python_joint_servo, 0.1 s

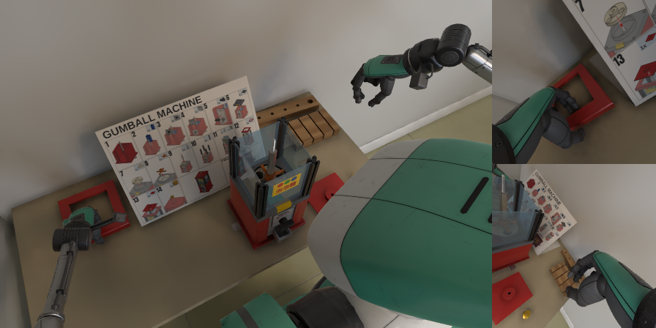R joints 110 93 -76 126 98 -73 10, 426 -302 316, 1 2 -100, 91 42 2, 14, tips 15 32 124, 23 61 126, 6 61 125, -10 40 66, -21 39 60. L joints 89 69 -103 85 72 -31 25, 586 410 21, 0 0 -100, -100 3 0, 41, tips 15 -19 124, 24 -75 126, 6 -75 125, -10 -40 66, -21 -39 60. Torso joints 205. Base. Camera 58 255 925, 48 -29 -83, -50 -86 1
right.servo_j([1.924, 1.630, -1.320, 2.198, 1.717, -1.270, 0.183])
right.gripper.move(0.014)
right.move_thumb(0.015, 0.032, 0.124)
right.move_index(0.023, 0.061, 0.126)
right.move_middle(0.006, 0.061, 0.125)
right.move_ring(-0.010, 0.040, 0.066)
right.move_little(-0.021, 0.039, 0.060)
left.servo_j([1.554, 1.211, -1.801, 1.477, 1.257, -0.542, 0.444])
left.gripper.move(0.041)
left.move_thumb(0.015, -0.019, 0.124)
left.move_index(0.024, -0.075, 0.126)
left.move_middle(0.006, -0.075, 0.125)
left.move_ring(-0.010, -0.040, 0.066)
left.move_little(-0.021, -0.039, 0.060)
torso.move(0.205)
base.move(0.000, 0.000, 0.000)

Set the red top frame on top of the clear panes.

right.move_index(0.023, 0.062, 0.126)
left.servo_j([1.553, 1.210, -1.801, 1.476, 1.256, -0.541, 0.445])
left.gripper.move(0.035)
left.move_thumb(0.015, -0.024, 0.125)
left.move_index(0.024, -0.069, 0.126)
left.move_middle(0.006, -0.069, 0.125)
left.move_ring(-0.010, -0.041, 0.066)
left.move_little(-0.022, -0.039, 0.060)
